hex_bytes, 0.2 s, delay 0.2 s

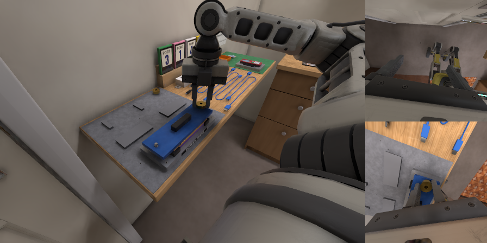R 56 243 367, 0 100 0, 99 0 -11, 28. L -343 82 -136, 0 100 0, 75 0 67, 110. Base. Head -42 41. Camera 303, 0 65 76, 100 0 0

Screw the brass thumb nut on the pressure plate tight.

8008008007F8804DB7D97800800800800800800000800800800800800
